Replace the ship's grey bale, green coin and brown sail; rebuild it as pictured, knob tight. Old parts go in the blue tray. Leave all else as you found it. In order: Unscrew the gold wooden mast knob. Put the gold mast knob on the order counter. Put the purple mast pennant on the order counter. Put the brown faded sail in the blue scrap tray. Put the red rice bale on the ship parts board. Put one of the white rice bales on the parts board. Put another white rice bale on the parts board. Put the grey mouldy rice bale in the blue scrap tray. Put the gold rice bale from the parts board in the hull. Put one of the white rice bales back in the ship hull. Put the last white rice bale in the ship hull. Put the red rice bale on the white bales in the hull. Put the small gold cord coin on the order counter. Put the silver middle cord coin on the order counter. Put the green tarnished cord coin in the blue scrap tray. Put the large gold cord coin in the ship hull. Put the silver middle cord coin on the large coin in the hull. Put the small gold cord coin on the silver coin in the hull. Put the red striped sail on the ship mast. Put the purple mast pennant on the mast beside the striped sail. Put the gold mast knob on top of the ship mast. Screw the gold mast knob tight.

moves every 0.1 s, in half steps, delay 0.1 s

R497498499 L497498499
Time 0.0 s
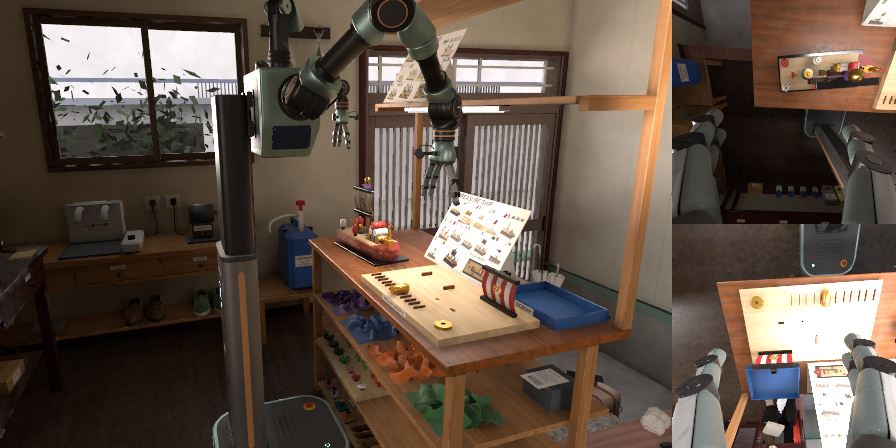C514 R572560567500600500468500595126t500425646i512574647m488574647e531445527 L507538762500600500532500405126t500575645i512426647m488426647e429465756

B497499495
B491495482
B482490465
B473485449
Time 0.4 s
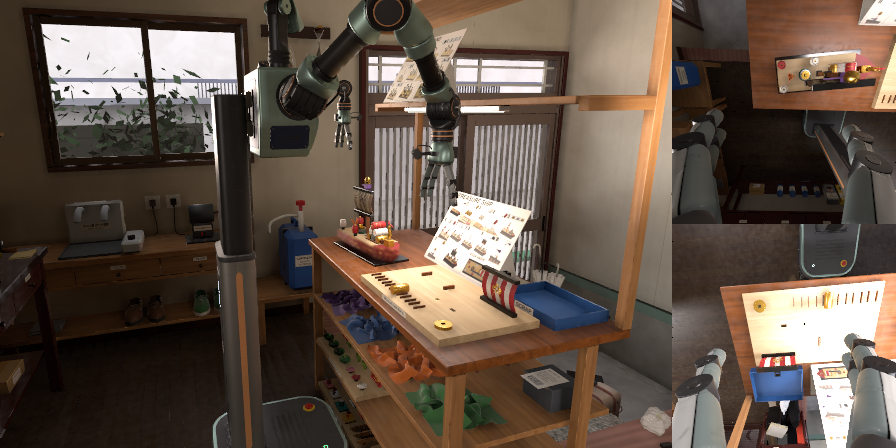C514 R567560560499600499473501596126t500425646i512574647m488574647e524445520 L512539758500600499528499404126t500575645i512426647m488426647e433465753

B466483437
B464481432
L489494493 B465482434
B468483439
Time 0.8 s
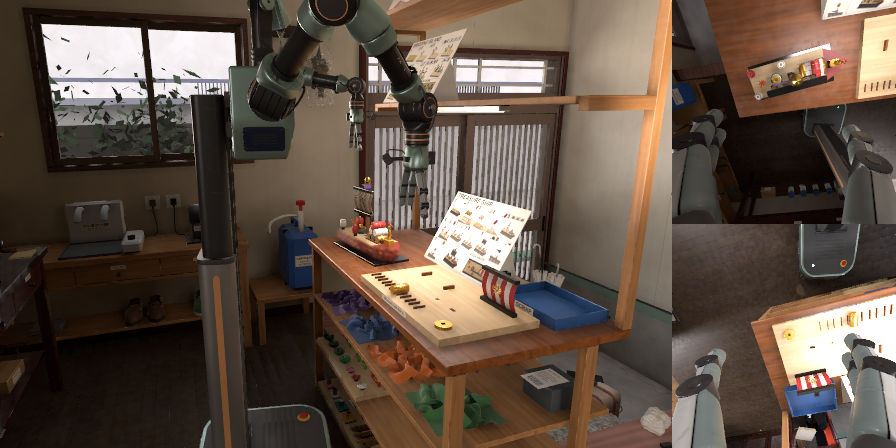C514 R540560524500600501491499600126t500425646i512574647m488574647e491445496 L524537729500600500509500400126t500575645i512426647m488426647e446465742

B474487450
B483491465
B491496482
hold
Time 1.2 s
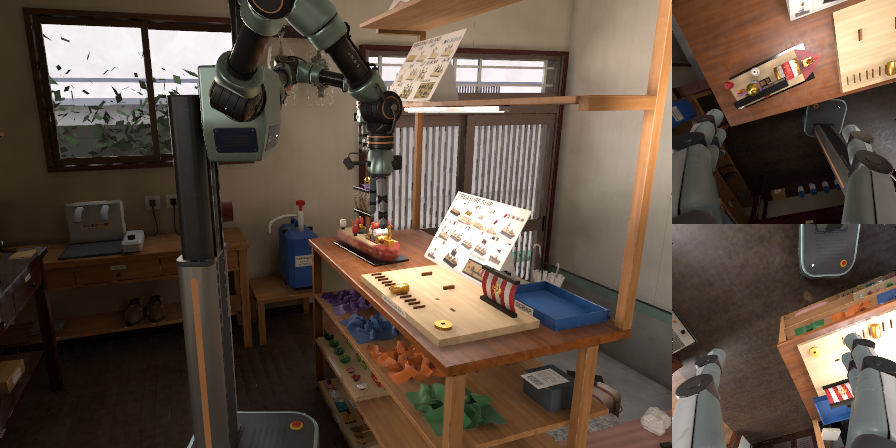C514 R523560508500600500502500600126t500425646i512574647m488574647e472445486 L528538714500600500498500400126t500575645i512426647m488426647e454464734

hold
hold
hold
R492498496
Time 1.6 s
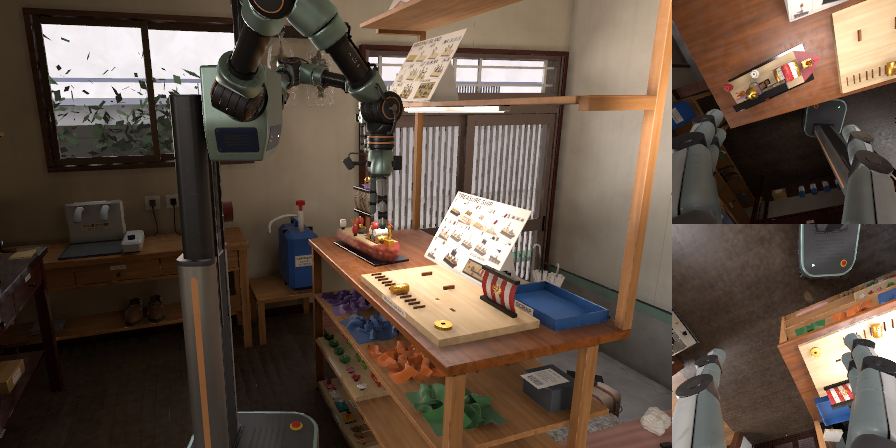C514 R524560509500600500502500600126t500425646i512574647m488574647e472445486 L530539715500600500498500400126t500575645i512426647m488426647e454465735

hold
hold
hold
hold
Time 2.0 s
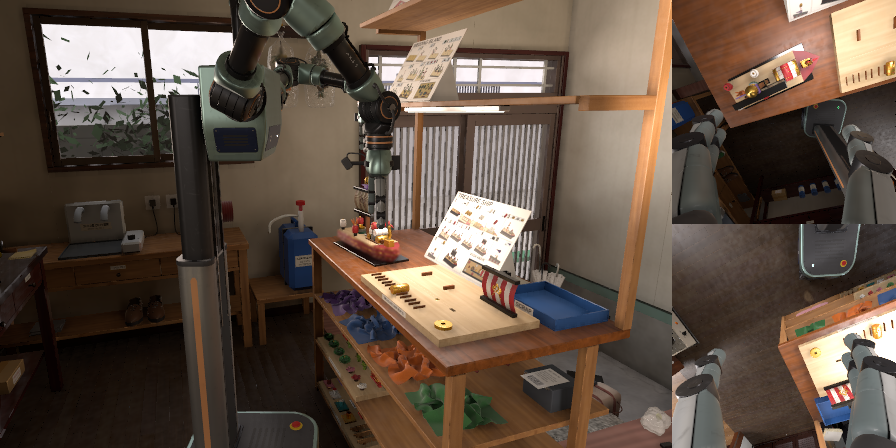C514 R523560509500600500502500600126t500425646i512574647m488574647e472445486 L529538714500600500498500400126t500575645i512426647m488426647e453465735

hold
hold
L497498497
L497500492497498497500
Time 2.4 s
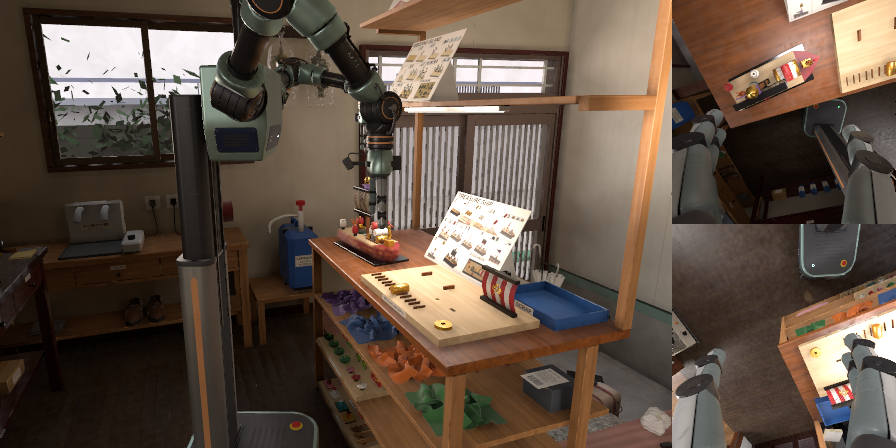C514 R524560509500600500502500600126t500425646i512574647m488574647e472445486 L529538715500600500498500400126t500575645i512426647m488426647e454464734

L500504487492496496500
L505506484491494497500
L508510480488494496500
L511510475485492492500
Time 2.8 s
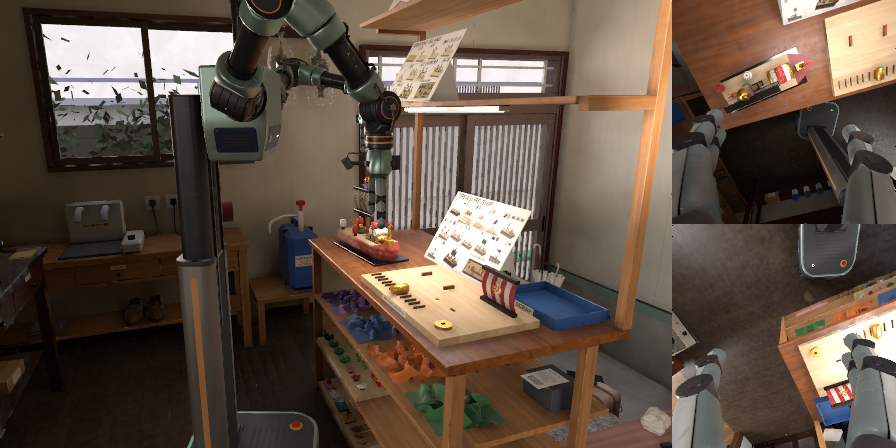C514 R524560509500600500502500600126t500425646i512574647m488574647e472445486 L531540711502600494502494400126t500575645i512426647m488426647e454465735

L514512468482490491500
L515512463480486492500
L516510461478484491500
L521510457473482490500
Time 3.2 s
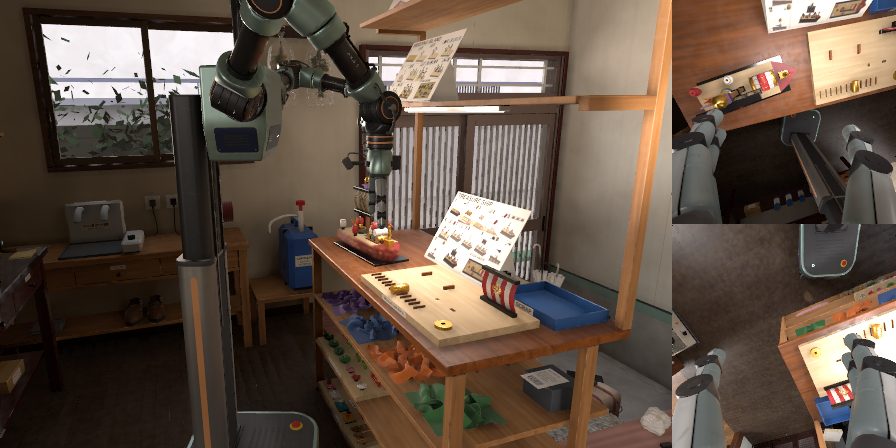C514 R524560509500600500502500600126t500425646i512574647m488574647e472445486 L535543703510598480510479403126t500575645i512426647m488426647e454469736

L525510456471480489500
L529508454467476490500
L531504454465472489500
L533500455463468489500
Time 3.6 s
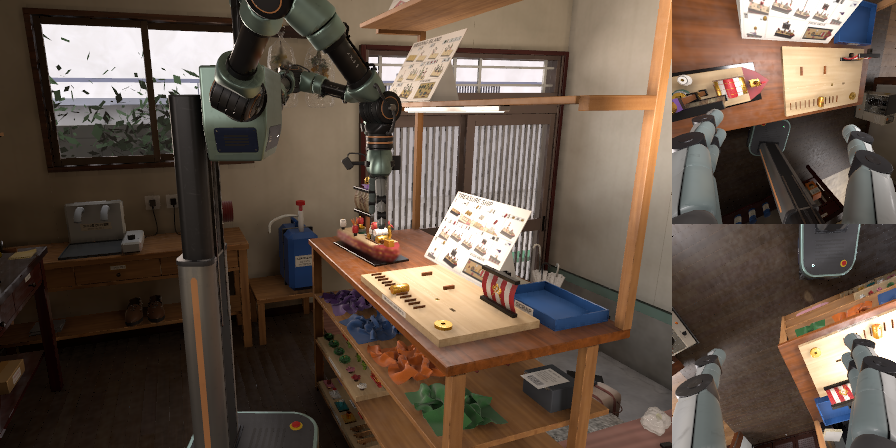C514 R524560509500600500502500600126t500425646i512574647m488574647e472445486 L542545693521590461524457413126t500575645i512426647m488426647e455473737

L534498457461466490500
L538496462461464492500
L542492469459460493500
L545490476456456494500
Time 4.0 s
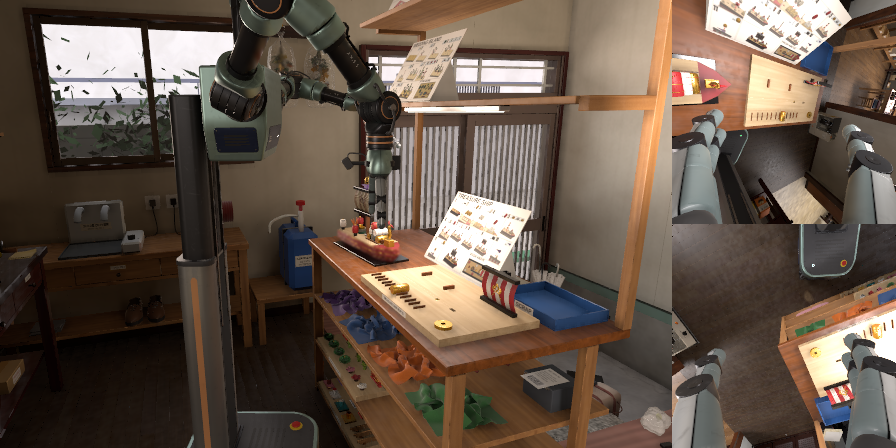C514 R524560509500600500502500600126t500425646i512574647m488574647e472445486 L551544685539574446541433438126t500575645i512426647m488426647e455477738

L545490485452452495500
L546490497452450495500
L547490509451446498500
L543494521451444500500
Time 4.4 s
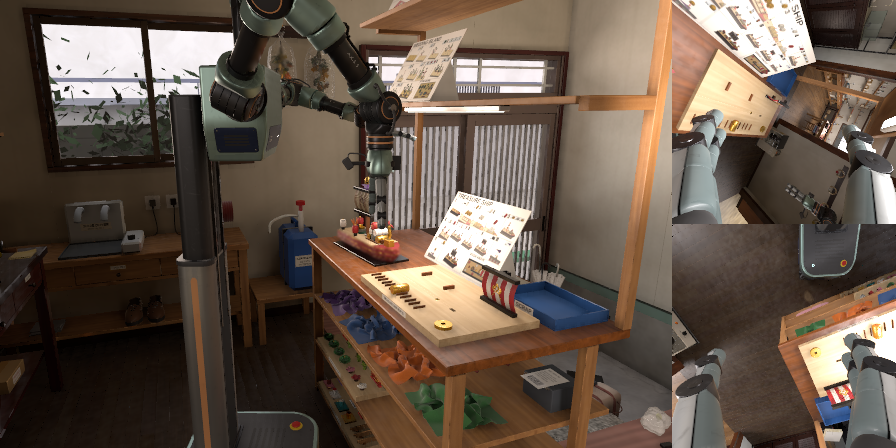C514 R524560509500600500502500600126t500425646i512574647m488574647e472445486 L562542684561553441554418483126t500575645i512426647m488426647e453485739

L540498531454442501500
L533502535456442500500
L525502538460444501500
L516500535464448499500
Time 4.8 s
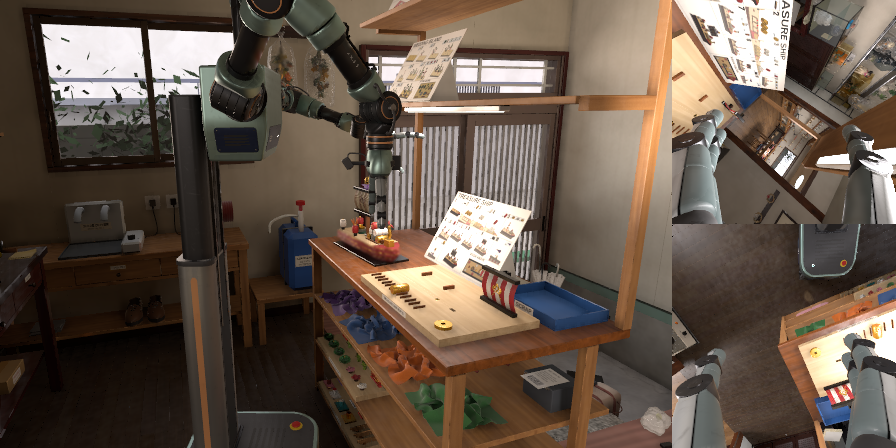C514 R524560509500600500502500600126t500425646i512574647m488574647e472445486 L571542691583537457552421533126t500575645i512426647m488426647e452492740

L510494528468452498500
L504482518468454498500
L499466504465456503500
L497456492465464508500
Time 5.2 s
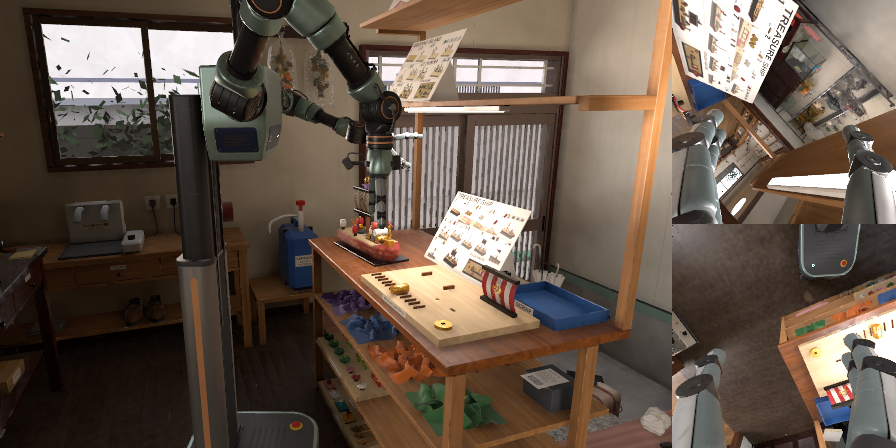C514 R524560509500600500502500600126t500425646i512574647m488574647e472445486 L573539696593529479535434566126t500575645i512426647m488426647e452492740

L496458487467474513500
L494462483465480516500
L490466484470482517500
L489464493474480517500
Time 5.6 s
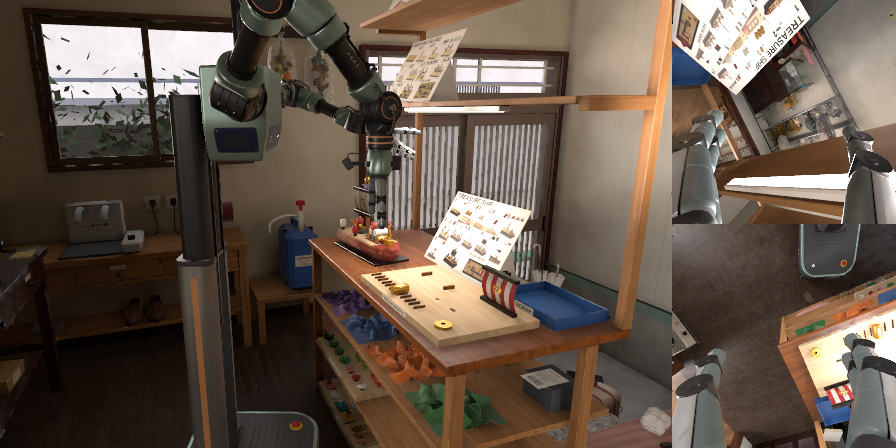C514 R524560509500600500502500600126t500425646i512574647m488574647e472445486 L573531693593536487528456585126t500575645i512426647m488426647e455482739

L490462508482478515500
L491456535496472512500
L491448566512466511500
L485446592525464513500
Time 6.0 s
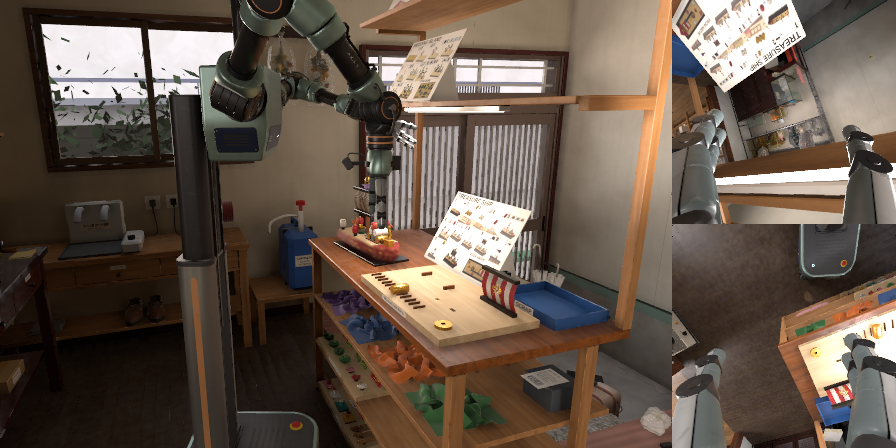C514 R524560509500600500502500600126t500425646i512574647m488574647e472445486 L572523700590544505514462591126t500575645i512426647m488426647e454476738

L474456599531468517500
L465466596534472525500
L459476584531480530500
L453484568528486533500
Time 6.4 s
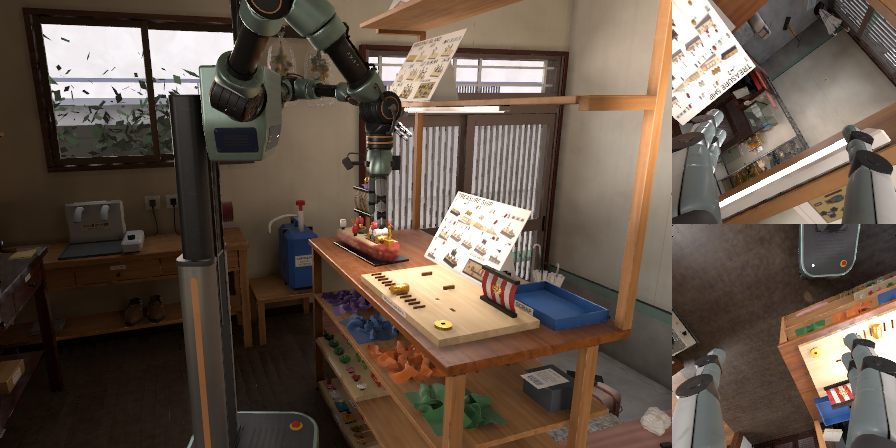C514 R524560509500600500502500600126t500425646i512574647m488574647e472445486 L566515720578553532505443582126t500575645i512426647m488426647e450481739

L453494556525494536500
L456500544523500537500e496518501
L458504537519506538500e499522503
L460508532517510537500e505526503
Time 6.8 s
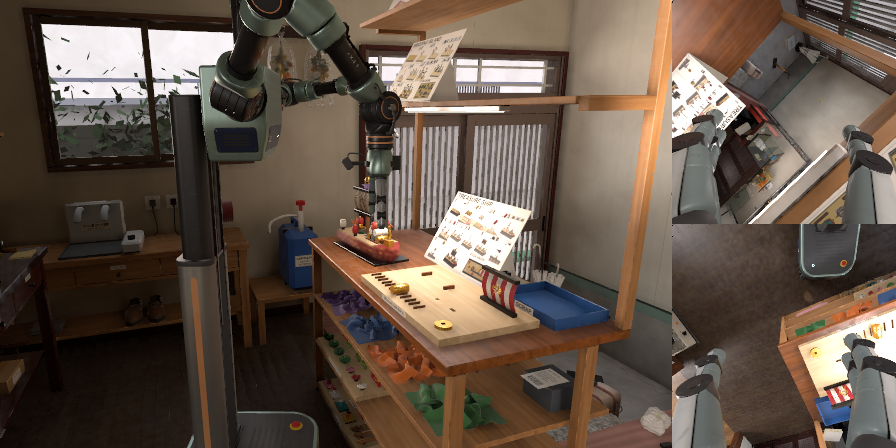C514 R524560509500600500502500600126t500425646i512574647m488574647e472445486 L558516730563566542521434572126t500575645i512426647m488426647e450487740

L463512527515514537500e504528501
L465514522512516536500e504530501
L468516517510518535500e506532500
L471522514507520533500e506534500
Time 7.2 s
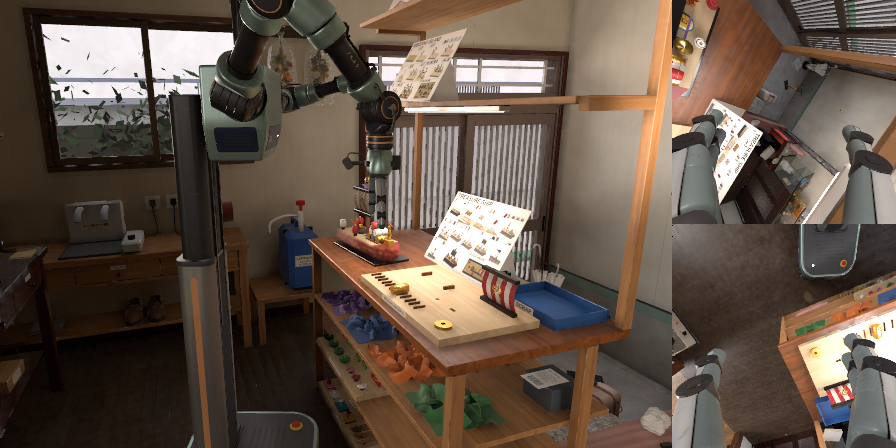C514 R524560509500600500502500600126t500425646i512574647m488574647e472445486 L551519735549577542546437562126t500575645i512426647m488426647e451493740

L470528512503522533500e512530498
L472532510498522532500e511530496
L473534507496522533500e511538496
L474538505494520532500e513540496
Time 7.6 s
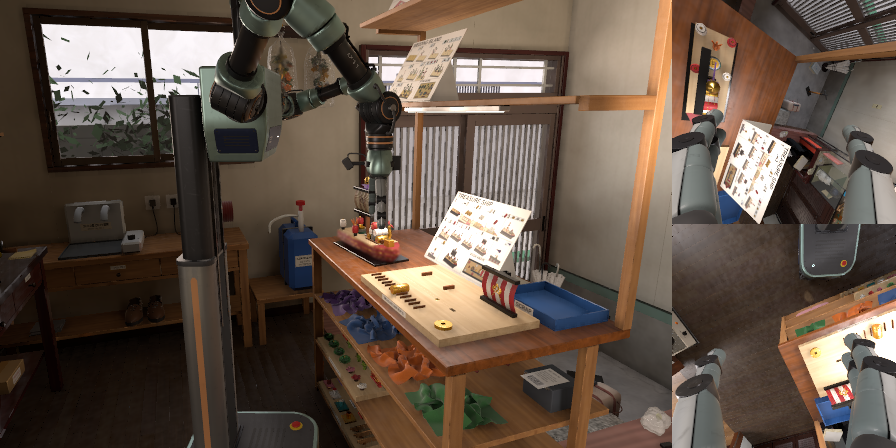C514 R524560509500600500502500600126t500425646i512574647m488574647e472445486 L546526737535587535569451553126t500575645i512426647m488426647e453499740

L473544501489522531500e513538494
L475544500488522527500e515534493
L476544498486520526500
L475540496485518524500
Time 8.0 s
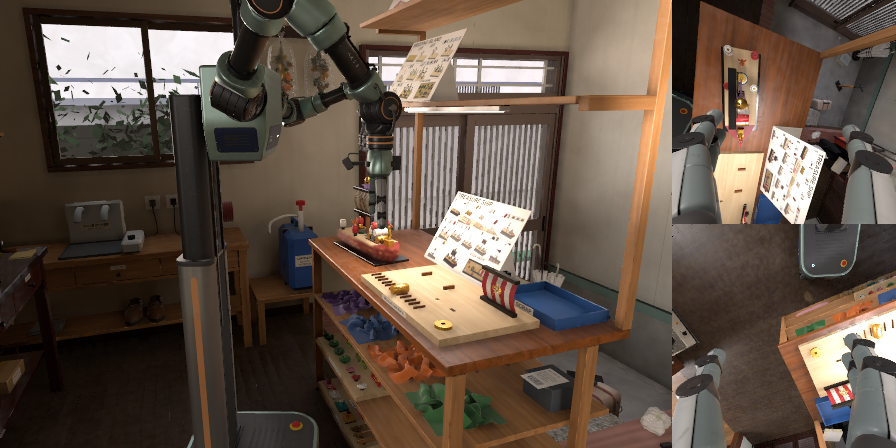C514 R524560509500600500502500600126t500425646i512574647m488574647e472445486 L541536737520595522585471544126t500575645i512426647m488426647e456507738

L477538493486518522500
L478536492487518519500
L480534490486518515500
L482528491487516513500
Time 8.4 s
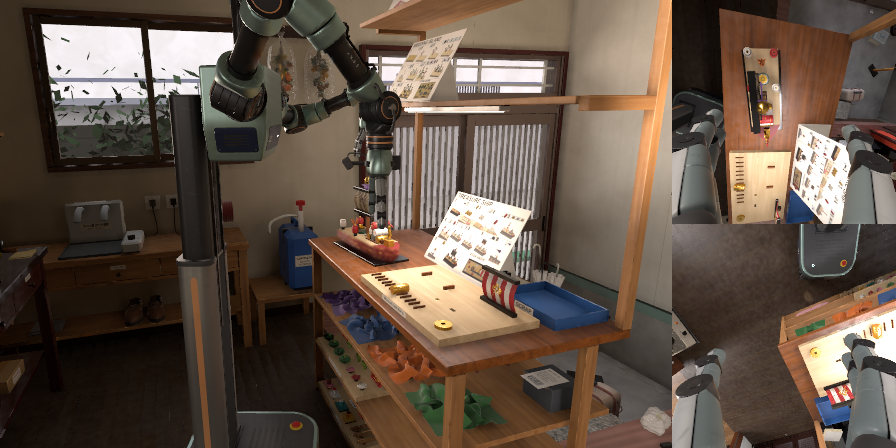C514 R524560509500600500502500600126t500425646i512574647m488574647e472445486 L537544735509599510593488534126t500575645i512426647m488426647e457511737

L485522492489512512500
L487518492489510510500
L489514493492508507500
L490512495494508506500
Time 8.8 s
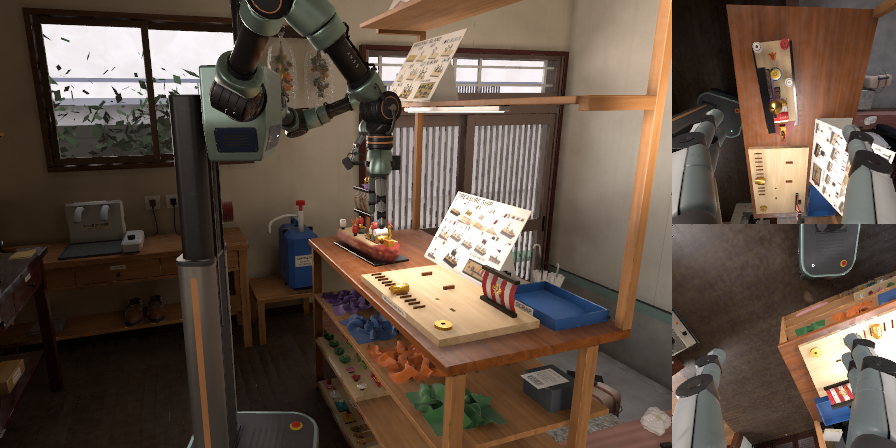C514 R524560509500600500502500600126t500425646i512574647m488574647e472445486 L535549733502600502596497527126t500575645i512426647m488426647e458515736

L492506494
L494502496498502501500
hold
hold
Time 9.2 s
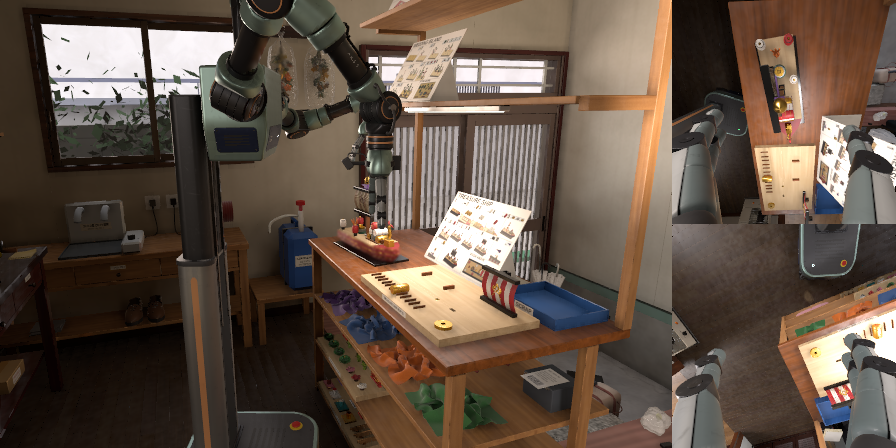C514 R524560509500600500502500600126t500425646i512574647m488574647e472445486 L534550732500600500597500524126t500575645i512426647m488426647e458516736

L496498501500500500500
hold
L496502499t500495500i500505500m500505500
L493518498t500488500i500512500m500512500
L489536498t500488500i500512500m500512500
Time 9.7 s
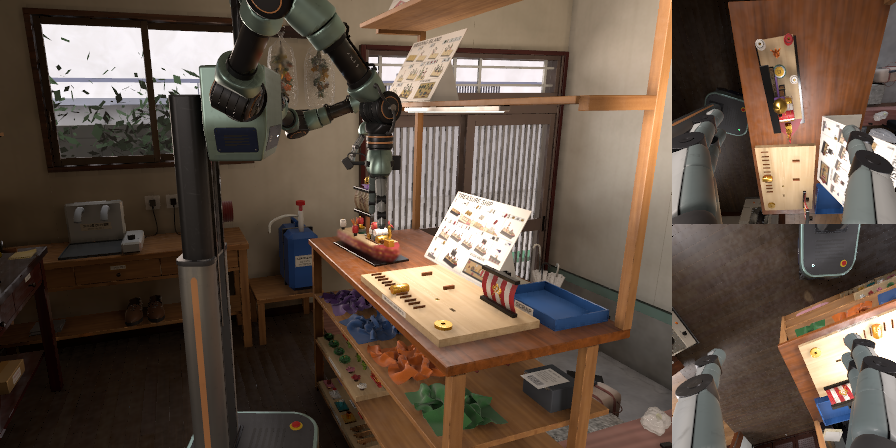C514 R524560509500600500502500600126t500425646i512574647m488574647e472445486 L534551733500600500597500524126t500572646i512429647m488429647e457515736

L491550497t500490500i500511500m500511500
L493558498500502500500t500493500i500511500m500511500
L496560499t500495500i500511500m500511500
L497558499500500500500t500495500i500511500m500511500
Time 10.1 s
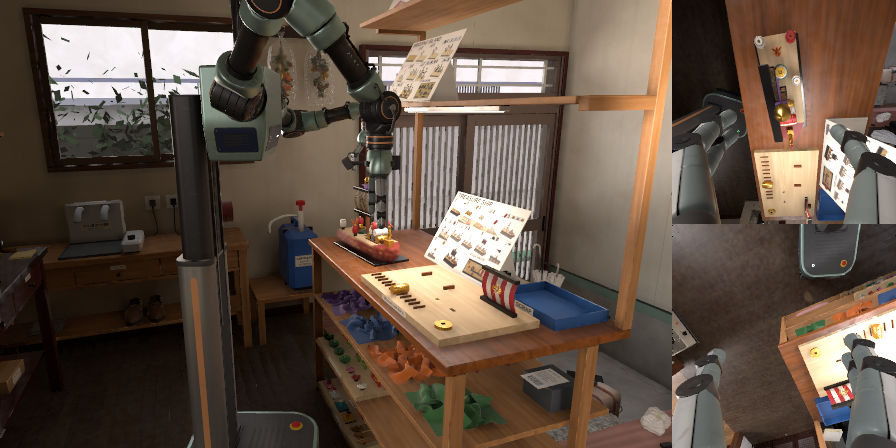C514 R523560509500600500502500600126t500425646i512574647m488574647e472445486 L533562733500600500597500523098t500559646i512444647m488444647e455517736

L497550499t500494500i500511500m500511500
L497538499t500493500i500511500m500511500
L497520499t500492500i500511500m500511500
Lt500491500i500511500m500511500
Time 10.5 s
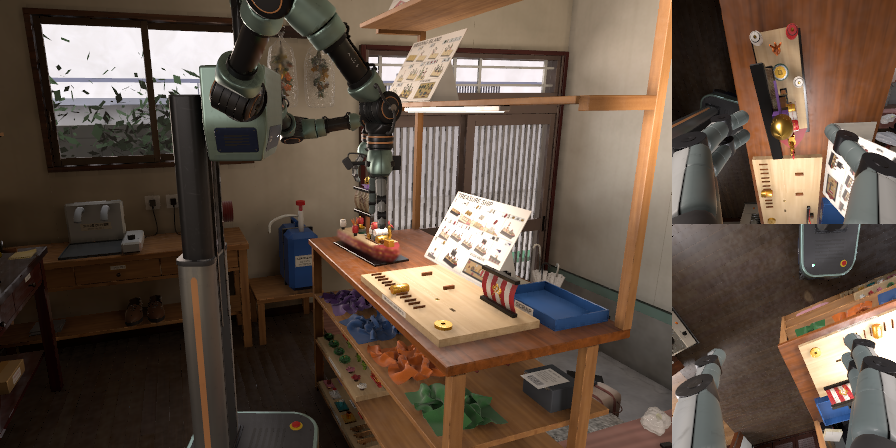C514 R524560509500600500502500600126t500425646i512574647m488574647e472445486 L533572733500600500597500524078t500552646i512457647m488457647e454522734

Lt500491500i500505500m500505500
Lt500491500i500504500m500504500
Lt500491500
Lt500501500
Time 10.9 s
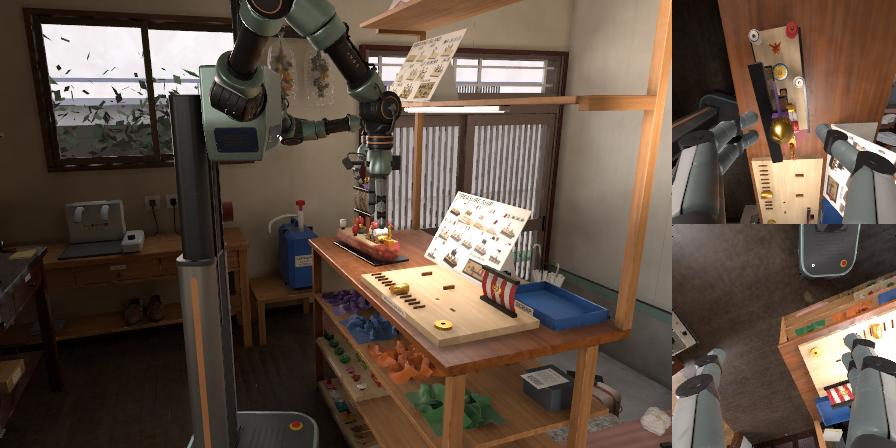C514 R524560509500600500502500600126t500425646i512574647m488574647e472445486 L533572732500600500597500524061t500542646i512464647m488464647e454522734

L495496497t500491498i500509498m500509498
L493494498t500496500i500501500m500501500
Lt500489498i500507499m500507499
Lt500499500i500497500m500497500
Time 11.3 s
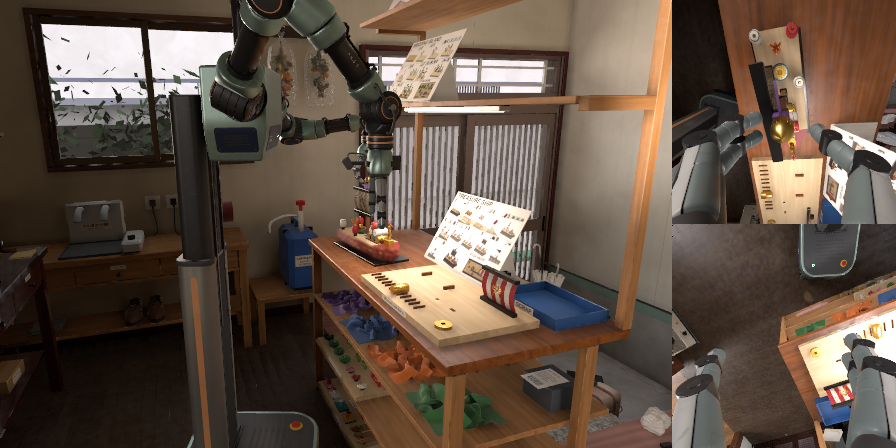C514 R524560509500600500502500600126t500425646i512574647m488574647e472445486 L533571732500600500597500524049t500535645i512469646m488469646e454521735

Li500497500m500497500
Lt500500501i500500501m500500501
Lt500496501i500504501m500504501
hold
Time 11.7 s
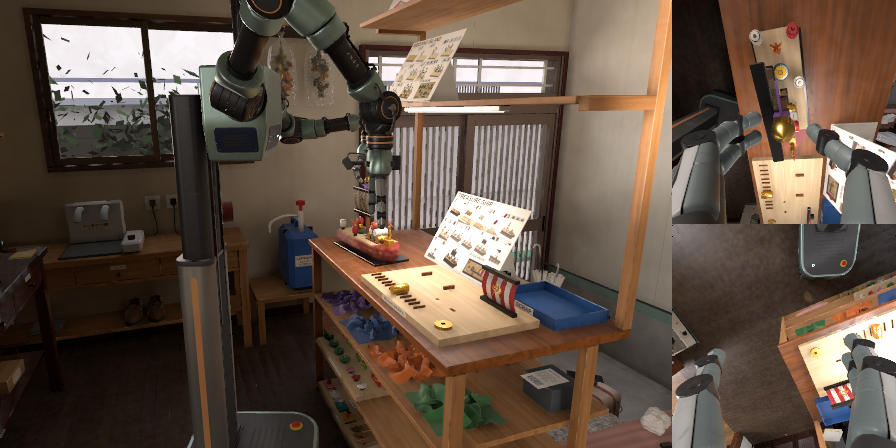C514 R524560509500600500502500600126t500425646i512574647m488574647e472445486 L533572732500600500597500524048t500533645i512468647m488468647e454521735

Lt500495500i500505500m500505500
Lt500494500i500506500m500506500
Lt500494500i500506500m500506500
Lt500494500i500506500m500506500
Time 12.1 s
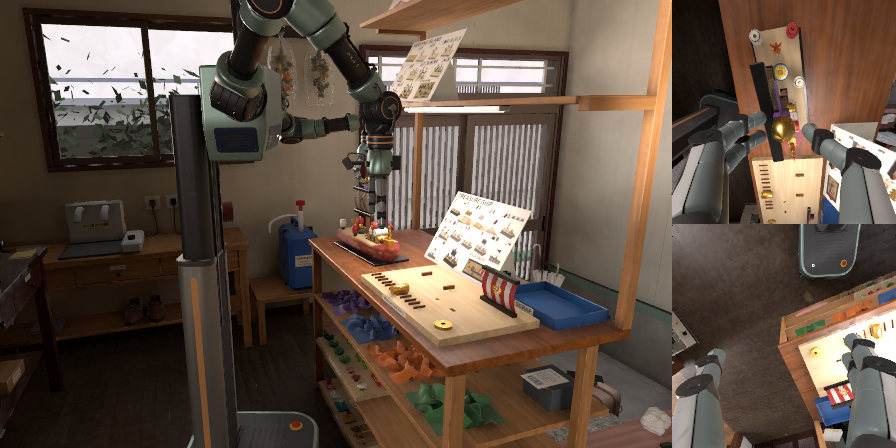C514 R524560509500600500502500600126t500425646i512574647m488574647e472445486 L533572732500600500597500524035t500527646i512474647m488474647e454521735

Lt500494500i500506500m500506500
Lt500494500i500506500m500506500
Lt500494500i500506500m500506500
Lt500494500i500506500m500506500
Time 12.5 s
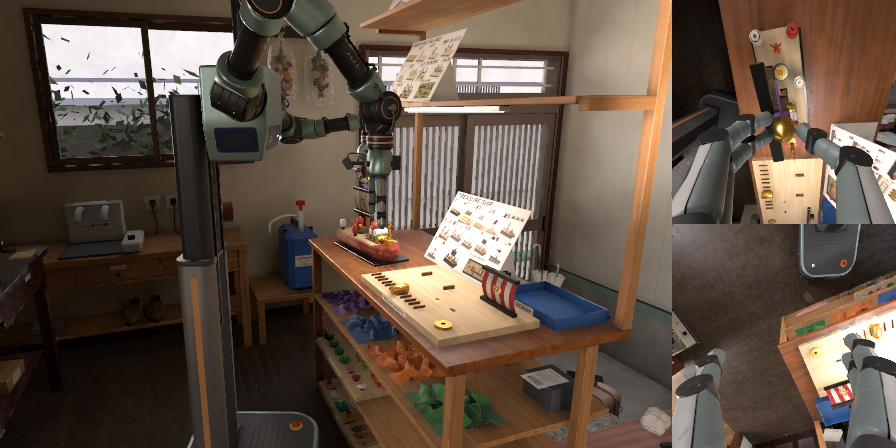C514 R524560509500600500502500600126t500425646i512574647m488574647e472445486 L533572732500600500597500524022t500520646i512481647m488481647e454521735

Lt500499500i500506500m500501500
Lt500496498i500503498m500504498
Lt500491496i500506497m500508497
Lt500485494i500508496m500511496
Lt500487495m500509497
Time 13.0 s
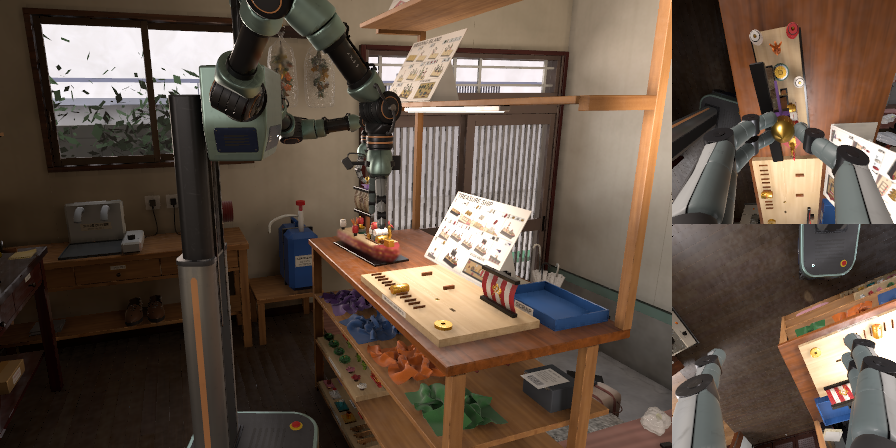C514 R524560509500600500502500600126t500425646i512574647m488574647e472445486 L533572732500600500597500524017t500517645i512485646m488483647e454521735

hold
L496498499500480500500m500510496
L496498499500448500500
L496498501500416500500
L496496501500396500500t500488495i500508497
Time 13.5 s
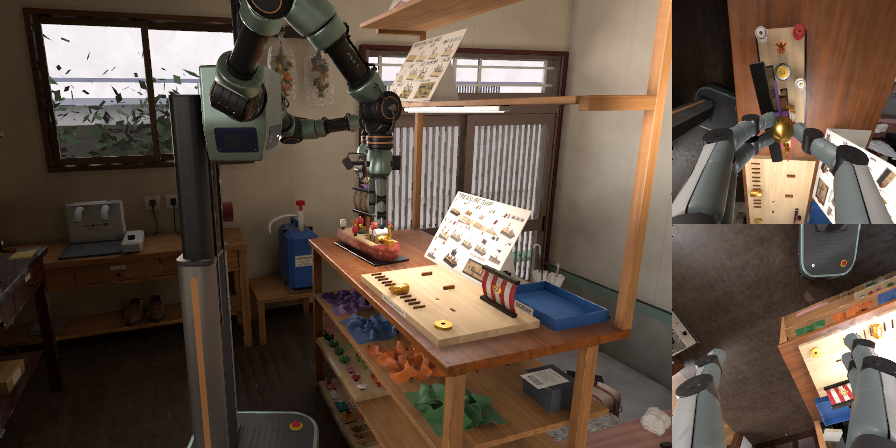C514 R524560509500600500502500600126t500425646i512574647m488574647e472445486 L533572732500600500589500546016t500517645i512485646m488483647e454521735

L496496501500384500500t500487495i500509497m500511496
L494496500500382500500
L494496500500382500500
L494496500500380500500
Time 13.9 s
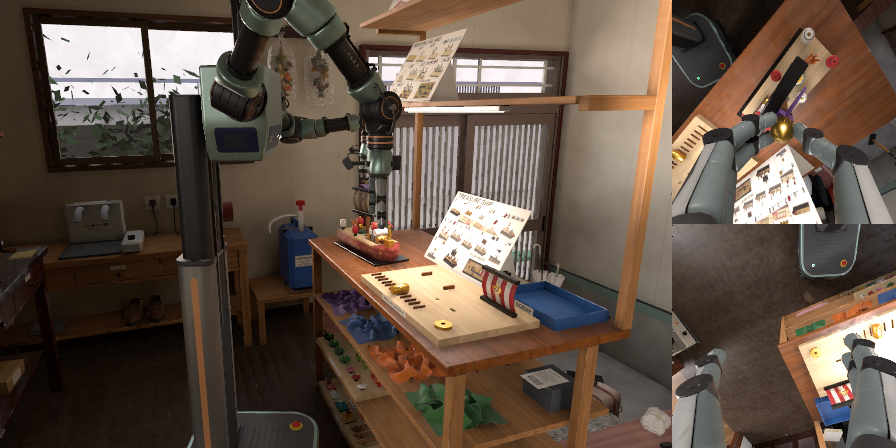C514 R524560509500600500502500600126t500425646i512574647m488574647e472445486 L533572733500600500526500597016t500517645i512485646m488483647e453520735

L495496497500382500500
L495496497500382500500
L495496497500380500500
L493496498500380500500
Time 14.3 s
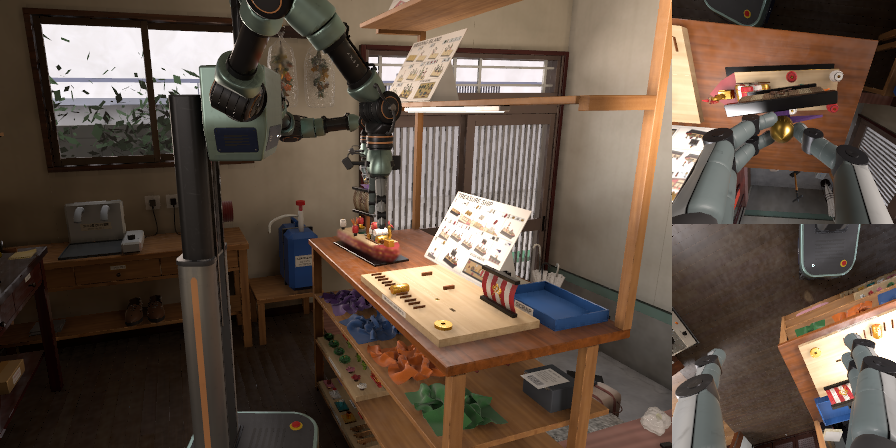C514 R524560509500600500502500600126t500425646i512574647m488574647e472445486 L532572733500600500445500583016t500517645i512485646m488483647e453519736

L493496498500382500500
L495496497500382500500
L497496497500384500500
L496498495500380500500
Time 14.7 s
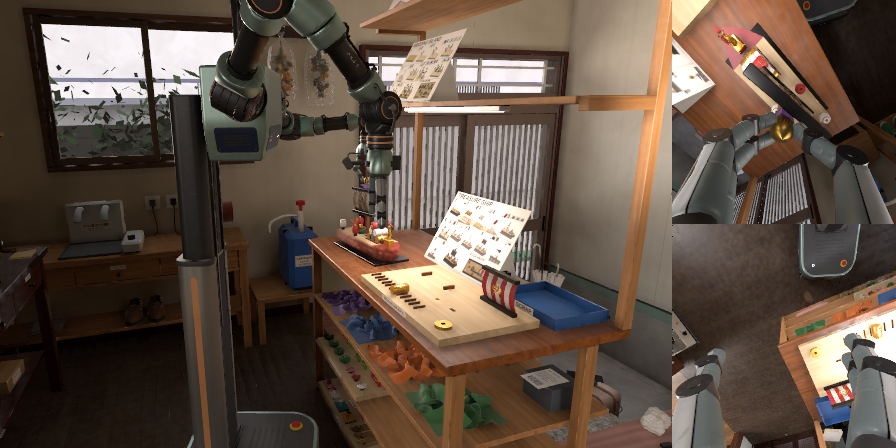C514 R524560509500600500502500600126t500425646i512574647m488574647e472445486 L532572732500600500401500512016t500517645i512485646m488483647e452518736

L497498497500382500500
L497496497502382499500
L497496497502384499500
L499496496500380500500
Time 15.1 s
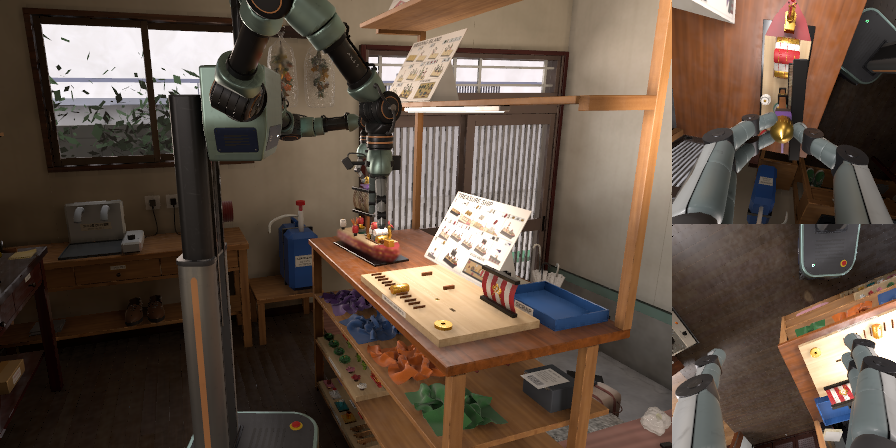C514 R524560509500600500502500600126t500425646i512574647m488574647e472445486 L532572732500600500425500434016t500517645i512485646m488483647e452519736

L499496498500380500500
L499498498500382500500
L499498498500382500500
L497496499500382500500
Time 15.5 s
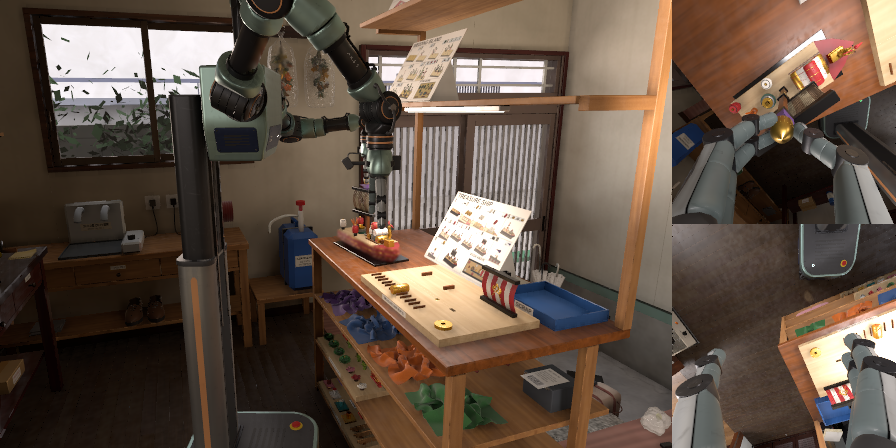C514 R524560509500600500502500600126t500425646i512574647m488574647e472445486 L532572732500600500501500400016t500517645i512485646m488483647e453521735

L497496499500382500500
L498498501502382499500
L498498501502392499500
L498496501500406500500
